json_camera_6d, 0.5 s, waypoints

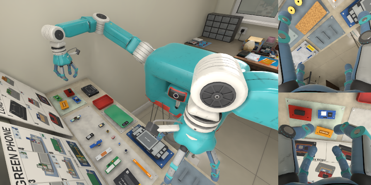R -377 -88 736, -2 79 61, 11 61 -78, 49, tips 0 -32 123, 30 0 123, 0 30 123, -30 0 123. L 110 152 338, -2 78 62, -75 -43 51, 126, tips 0 73 123, 73 0 123, 0 -73 123, -73 0 123. Base. Camera 565, 2 -79 -62
{"right": {"position": [-0.377, -0.088, 0.736], "rotation": [0.994, -0.056, 0.098, 0.111, 0.610, -0.784], "gripper": 0.049, "thumb": [0.000, -0.032, 0.123], "index": [0.030, 0.000, 0.123], "middle": [0.000, 0.030, 0.123], "ring": [-0.030, 0.000, 0.123]}, "left": {"position": [0.110, 0.152, 0.338], "rotation": [-0.666, 0.451, -0.594, -0.745, -0.425, 0.514], "gripper": 0.126, "thumb": [0.000, 0.073, 0.123], "index": [0.073, 0.000, 0.123], "middle": [0.000, -0.073, 0.123], "ring": [-0.073, 0.000, 0.123]}, "base": [0.000, 0.000, 0.000]}

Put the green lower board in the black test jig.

{"right": {"position": [-0.411, -0.089, 0.778], "rotation": [1.000, 0.015, 0.013, 0.001, 0.613, -0.790], "gripper": 0.051, "thumb": [0.000, -0.033, 0.123], "index": [0.032, 0.000, 0.123], "middle": [0.000, 0.032, 0.123], "ring": [-0.032, 0.000, 0.123]}, "left": {"position": [0.110, 0.152, 0.338], "rotation": [-0.666, 0.452, -0.593, -0.745, -0.425, 0.514], "gripper": 0.126, "thumb": [0.000, 0.073, 0.123], "index": [0.073, 0.000, 0.123], "middle": [0.000, -0.073, 0.123], "ring": [-0.073, 0.000, 0.123]}, "base": [0.000, 0.000, 0.001]}
